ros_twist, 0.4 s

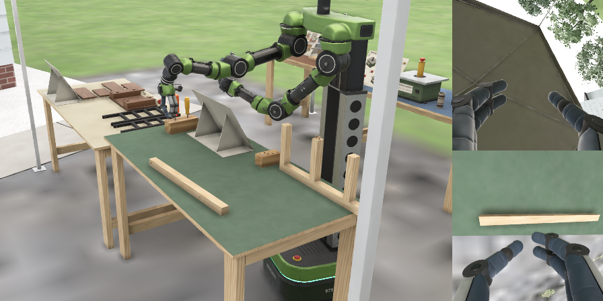R 788 -7 1089, -2 28 -96, -45 85 26, 12, tips 0 -15 146, 12 14 147, -12 14 146. L 362 -474 1236, -46 -69 55, 56 -71 -43, 60, tips 0 39 145, 12 -38 147, -12 -38 147. Base. Camera 1181 2182 1815, -27 -88 -38, -96 29 0

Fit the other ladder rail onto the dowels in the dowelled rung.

right_twist: {linear: {x: 0.001, y: 0.000, z: 0.000}, angular: {x: 0.00, y: 0.00, z: 0.00}}
right_gripper: {position: 0.013}
right_thumb: {thumb_x: 0.000, thumb_y: 0.000, thumb_z: 0.000}
right_index: {index_x: 0.000, index_y: 0.000, index_z: 0.000}
right_middle: {middle_x: 0.000, middle_y: 0.000, middle_z: 0.000}
left_twist: {linear: {x: 0.221, y: 0.050, z: -0.068}, angular: {x: 0.44, y: -0.68, z: 0.33}}
left_gripper: {position: 0.060}
left_thumb: {thumb_x: 0.000, thumb_y: 0.000, thumb_z: 0.000}
left_index: {index_x: 0.000, index_y: 0.000, index_z: 0.000}
left_middle: {middle_x: 0.000, middle_y: 0.000, middle_z: 0.000}
cmd_vel: {linear: {x: 0.000, y: 0.000}, angular: {z: 0.000}}
